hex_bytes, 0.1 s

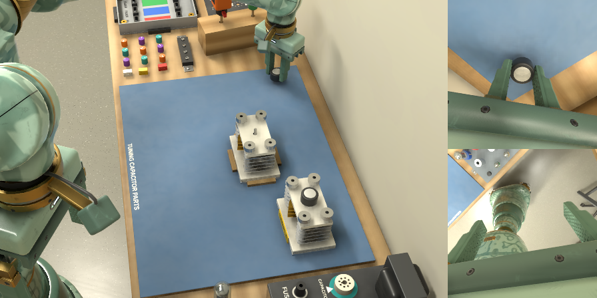R -178 556 362, -1 100 0, -30 0 -95, 110. L 125 968 1154, 0 100 0, -75 0 66, 30. Base. Camera 1864, 0 73 68, 100 0 0

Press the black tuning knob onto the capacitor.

8008008008008008000008727C46F2800800800FE5800800800
